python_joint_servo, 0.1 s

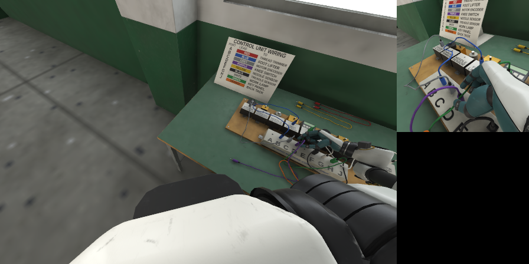R joints -45 70 54 3 62 108, 249 -589 100, 22 70 -68, 97 -25 6, 14, tips 15 27 124, 15 68 125, 6 43 75, -10 41 65, -22 39 59. Torso joints 362. Base. Head -12 57. Camera 69 -22 688, 50 -11 -86, -21 -98 0
arm.servo_j([-0.777, 1.217, 0.947, 0.045, 1.086, 1.887])
arm.gripper.move(0.014)
arm.move_thumb(0.015, 0.027, 0.124)
arm.move_index(0.015, 0.068, 0.125)
arm.move_middle(0.006, 0.043, 0.075)
arm.move_ring(-0.010, 0.041, 0.065)
arm.move_little(-0.022, 0.039, 0.059)
torso.move(0.362)
base.move(0.000, 0.000, 0.000)
head.move(-0.215, 1.002)

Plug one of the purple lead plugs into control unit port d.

arm.servo_j([-0.815, 1.245, 0.946, 0.094, 1.100, 1.873])
arm.move_thumb(0.015, 0.026, 0.124)
arm.move_index(0.015, 0.067, 0.125)
arm.move_ring(-0.010, 0.040, 0.066)
arm.move_little(-0.021, 0.039, 0.060)
